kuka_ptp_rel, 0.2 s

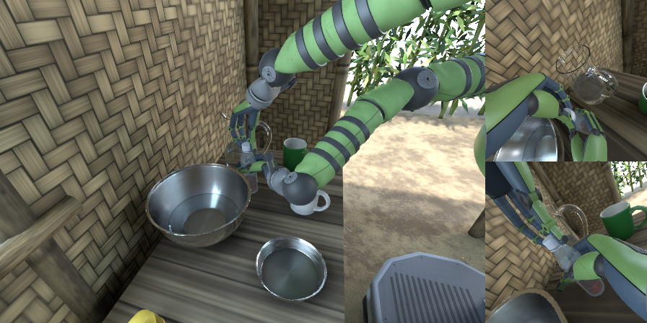R joints -22 97 24 41 61 -89 14, 840 75 82, 90 -9 -42, -10 -99 0, 20, tips 14 24 148, 23 62 143, 6 56 143. L joints -17 55 -9 72 -7 23 -14, 804 58 171, -1 4 -100, -89 45 3, 24, tips 14 -24 147, 23 -62 143, 6 -65 144. Torso joints 513. Camera 615 634 528, 29 -77 -56, -95 -31 -5

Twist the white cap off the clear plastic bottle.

R: PTP_REL {A1 -0.01, A2 0.03, A3 0.00, A4 -0.07, A5 0.00, A6 0.02, A7 -0.04}
R: GRIP(5.3)
L: PTP_REL {A1 -11.36, A2 3.85, A3 -16.01, A4 1.11, A5 2.42, A6 -0.77, A7 20.10}
L: GRIP(9.7)
